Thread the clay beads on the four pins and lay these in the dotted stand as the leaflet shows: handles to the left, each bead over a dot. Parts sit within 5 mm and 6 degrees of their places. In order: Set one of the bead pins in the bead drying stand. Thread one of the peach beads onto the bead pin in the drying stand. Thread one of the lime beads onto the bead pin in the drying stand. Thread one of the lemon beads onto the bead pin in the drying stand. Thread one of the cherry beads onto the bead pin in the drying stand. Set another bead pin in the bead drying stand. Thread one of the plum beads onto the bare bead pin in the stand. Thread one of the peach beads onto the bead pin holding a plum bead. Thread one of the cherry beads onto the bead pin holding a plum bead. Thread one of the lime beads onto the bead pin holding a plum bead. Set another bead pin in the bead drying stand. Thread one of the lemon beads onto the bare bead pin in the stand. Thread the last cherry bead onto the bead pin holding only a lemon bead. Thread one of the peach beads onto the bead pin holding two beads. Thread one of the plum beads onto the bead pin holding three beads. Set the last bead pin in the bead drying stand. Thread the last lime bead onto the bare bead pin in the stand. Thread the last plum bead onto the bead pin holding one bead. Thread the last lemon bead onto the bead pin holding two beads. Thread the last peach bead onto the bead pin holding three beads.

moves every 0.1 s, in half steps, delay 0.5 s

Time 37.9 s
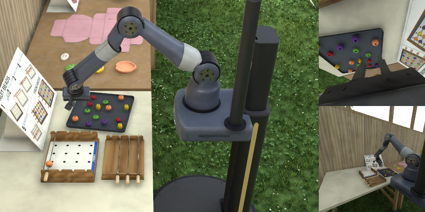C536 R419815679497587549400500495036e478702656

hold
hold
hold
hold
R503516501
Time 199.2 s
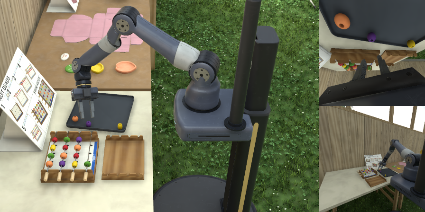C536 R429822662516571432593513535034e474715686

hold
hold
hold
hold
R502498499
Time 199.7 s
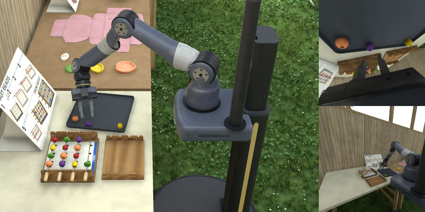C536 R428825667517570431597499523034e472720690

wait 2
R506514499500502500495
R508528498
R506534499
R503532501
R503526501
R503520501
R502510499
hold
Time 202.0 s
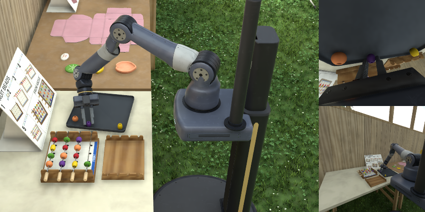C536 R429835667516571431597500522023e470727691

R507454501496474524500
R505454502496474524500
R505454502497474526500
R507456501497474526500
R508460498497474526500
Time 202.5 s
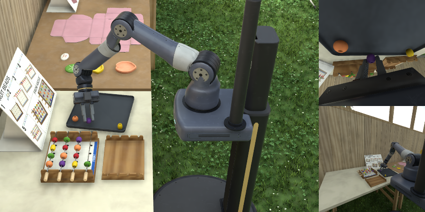C536 R430829667516572432593512534023e472721690

R511468495497474526500
R513478490497474526500
R515486484497474526500
R517494479497474526500
R518500478497474526500
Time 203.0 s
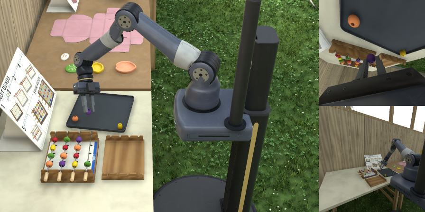C536 R431817667515573433576535555023e477711689

R518506478497474526500
R515508480497474526500
R511510486497474526500
R510510489497474526500
R508510489497474526500
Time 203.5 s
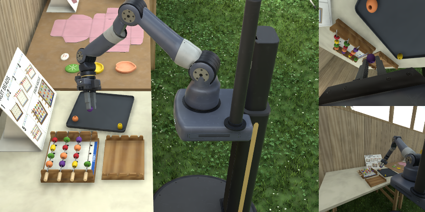C536 R434812664513574434549553569023e480704686

R506510490497476526500
R506510493497476526500
R504510494496474524500
R504510494497474526500
R503510496497474526500
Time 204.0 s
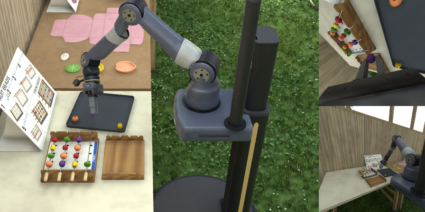C536 R438814659510575435516564576023e480702684

R503510496499474525500
R500510496497474526500
R502510495497474526500
R501510497497476526500
R500510496497476526500
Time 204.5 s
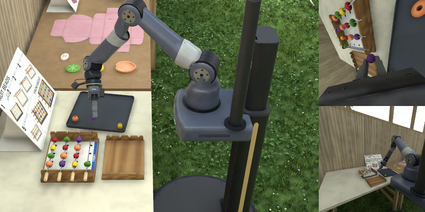C536 R438818657508575434481566573023e480703683

R500510496497474526500
R500508496497474526500
R498508496497474526500
R498510496497474526500
R498510496497474526500
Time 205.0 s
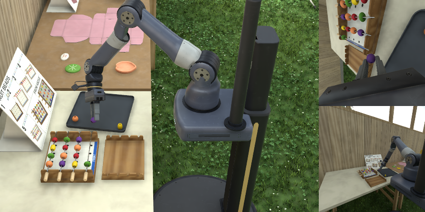C536 R438821656506575434449559562023e479705683

R498508496497476526500
R498508496497476526500
R498508496497474526500
R497508495497474526500
R497508495497474526500
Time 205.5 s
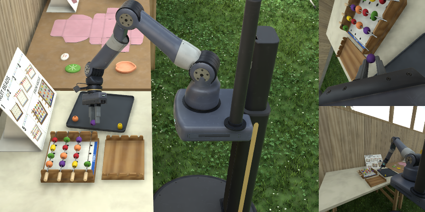C536 R438824655504574432422545544023e477707684

R497508495497474526500
R497506495497476526500
R497506495498478523500
R498504496498482519500
R499502498499488512500
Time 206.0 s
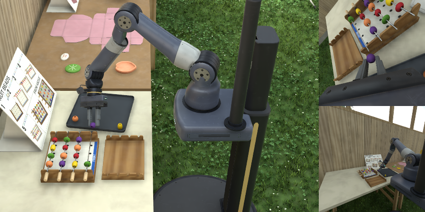C536 R437827653503572431405524521023e475710684

hold
hold
hold
R503496496
R503494492
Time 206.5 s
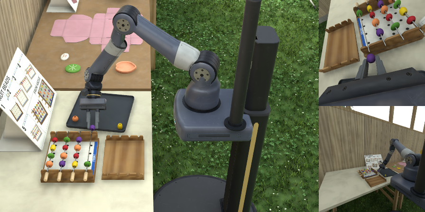C536 R436829652502571429400502499023e474713684

R502496486
R503498483
R503498483
R501498484
R502490490503500501500
R503478496507500501500
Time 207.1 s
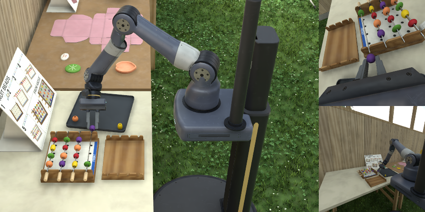C536 R436829651502571429400500497023e474712683

R504470498510500502500
R502470495512500501500
R501476488509500500500
R502482481506500499500
R503492474
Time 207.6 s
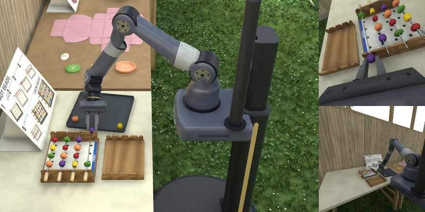C536 R436828647502571430400500497023e474711680

R502502468
R502514466496500500500
R502524466491500500500
R502530463487500500500
R504530456485500501500
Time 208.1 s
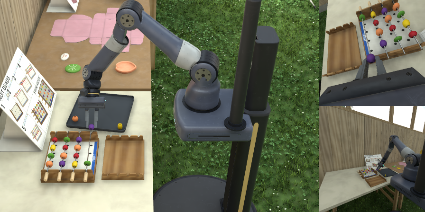C536 R436821644502577436400500497023e478703675

R503518441
R504504429
R505498422
R505498422
R504498434
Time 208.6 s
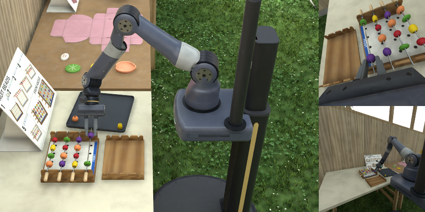C536 R436826635502574432400500497023e474708671

R502498448
R501498473
hold
hold
R503498501
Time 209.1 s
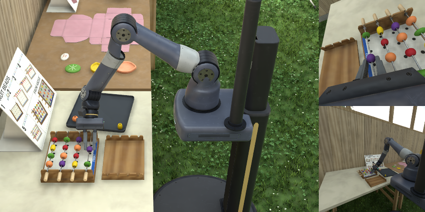C536 R437829615502571430400500497023e472710659

hold
hold
hold
R501498502500500500514
R501498502500500500508
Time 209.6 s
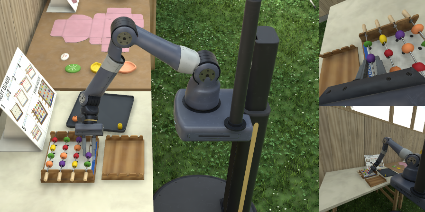C536 R437829608502571429400500497023e473711654

hold
hold
R503484501501498502500
R503458501506498504500
R508440507514494507500
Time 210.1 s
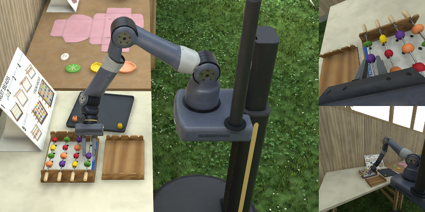C536 R437829608502571430400500497031e473711654

R518436518522490509500
R527448529529488510500
R537470536533488513500
R541488540533488513500
R542496542533488513500
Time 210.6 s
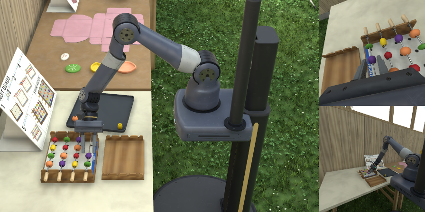C536 R437823608502573432400498496031e475707654

R540496543533488513500
R542496542533486513500
R538496542533486513500
R534496544533488513500
R530498544533488513500
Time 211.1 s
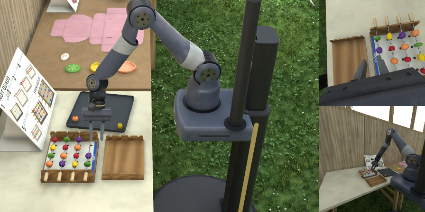C536 R445814617498589455402490483031e489689652

R525498543533488513500
R518498547533488513500
R510500548533488513500
R500502551535488512500
R495506554535486512500
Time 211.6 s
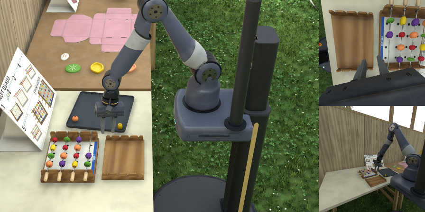C536 R455813629490598484407485467031e499681649

R495510555533488513500
R500514555533488513500
R507520556535488512500
R514526558535488512500
R518528556534488515500
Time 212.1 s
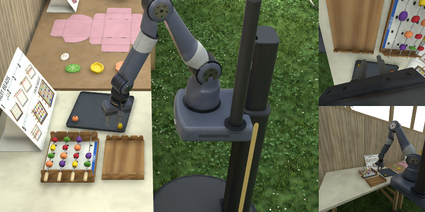C536 R458813642477596513413486452031e503678646

R522530556534488515500
R521530550530488512500
R518524538523490511500
R514516524515494508500
hold
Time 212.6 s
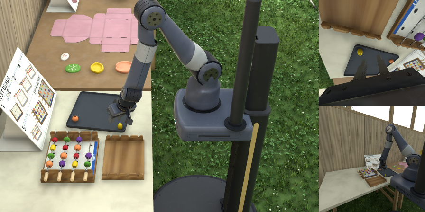C536 R459819657463585538421493439031e497684641

R502500504
hold
hold
hold
hold
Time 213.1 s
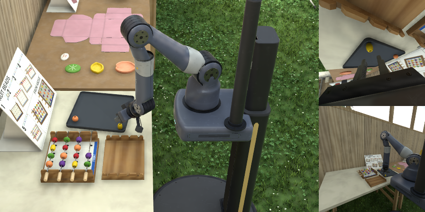C536 R463825666451571551427499431031e485699634

R499500503
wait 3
R498514501502500499495
R496528500
R496532500
R498530501
R500526500
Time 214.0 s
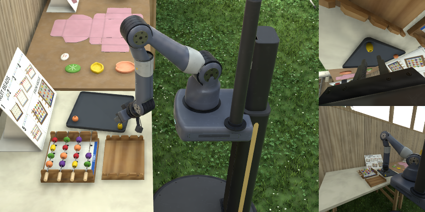C536 R463825667451571551427499431031e485699634

R503518501
R503510501
hold
hold
hold
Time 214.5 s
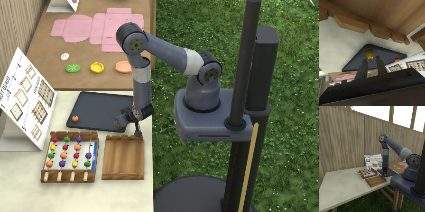C536 R462832667452570552427500431026e480706633

R501498502498500501474
hold
R501498502500500500500
hold
R501486502496502497500
R501460502489506492500
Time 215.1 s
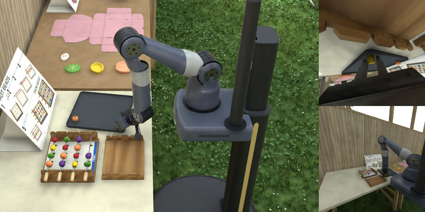C536 R462835666452571552427500431026e479710632

R500434504484510485500
R501420506481512483500
R497422504478514482500
R491438500476514483500
R483456497474514483500
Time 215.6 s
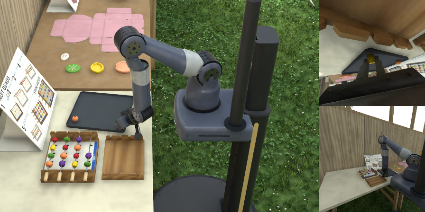C536 R462834667452572551427500432020e480708633

R479474497474514482500
R474488497472514482500
R471498496472516482500
R471502494470516483500
R470506492468514484500
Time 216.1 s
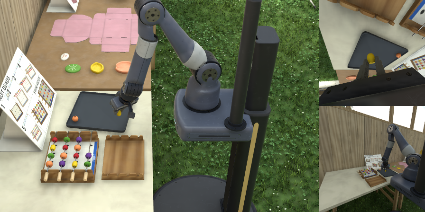C536 R461815667470586541419500441020e498682649

R471508494468514484500
R472506491467516487500
R472506491468516489500
R472506491468516489500
R472506491468516489500
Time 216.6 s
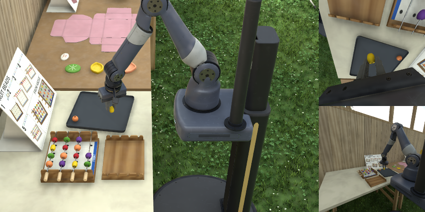C536 R454811666490598519411500454020e500679659

R472508493466516490500
R473510491465516492500
R477512489466516494500
R478516486468516493500
R481520483466516494500
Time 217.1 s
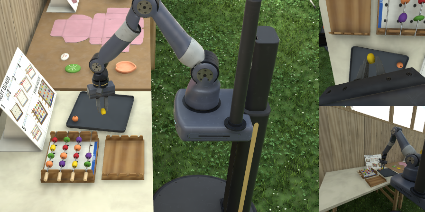C536 R445813664504599489406500467020e492686667

R485528478467516496500
R491538476465516497500
R495542471468514498500
R501540473473512499500
R502530481482508500500
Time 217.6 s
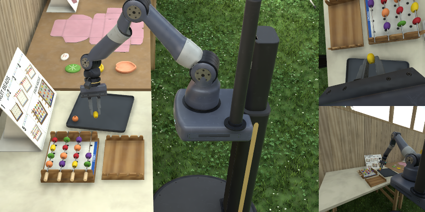C536 R438817660508590457402500482020e483696676

R503514492
R504502498498502501500
hold
hold
hold
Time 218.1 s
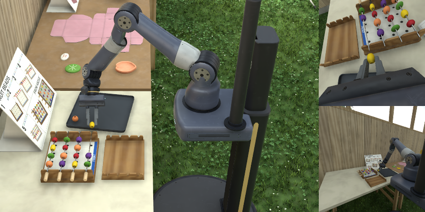C536 R435827653503573432400500495020e475711683

hold
R502498499
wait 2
R504496494
R504496489
R505496487
R503498483
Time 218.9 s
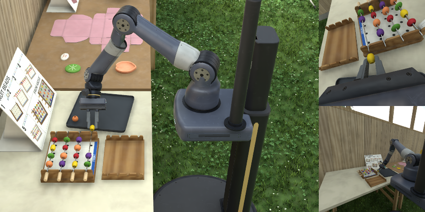C536 R435829652502570429400500497020e474713684

R502498481
R501498484502500499500
R502488490504500500500
R503478496507500501500
R502472499509500500500
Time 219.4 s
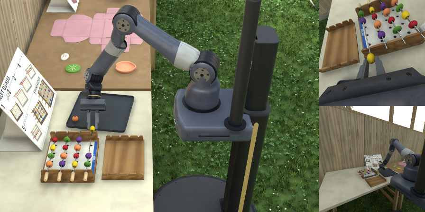C536 R436828650502570429400500497020e474712683

R503470496511500499500
R503474488509500500500
R504482480507498501500
R501494475
R501502469500500500500
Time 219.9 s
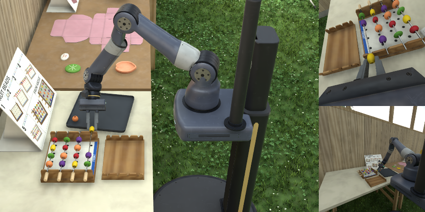C536 R436825647502573432400500497020e475709679

R502514466496500500500
R503524465491500500500
R502528462487502500500
R502528457485502501500
R505520449
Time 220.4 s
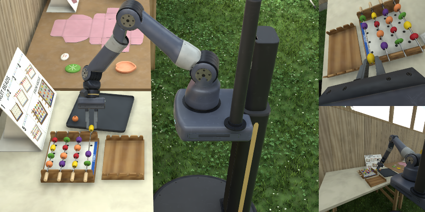C536 R436821642502578437400500497020e478702674

R504506443
R503498450
R502498463
R504498480
hold
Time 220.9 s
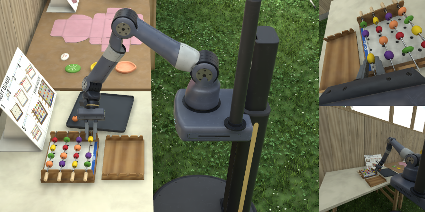C536 R436828631502571430400500497020e473710670

hold
R501498502
hold
hold
R503498501500500500516
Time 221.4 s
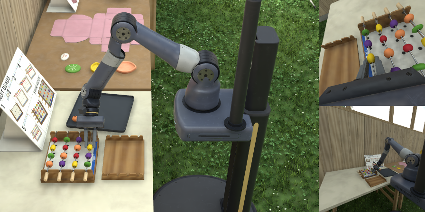C536 R437829620502571430400500497020e472710663

hold
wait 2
R501484502501498502500
R501458502504496503500
R508440512510494506500
R516434530519490511500
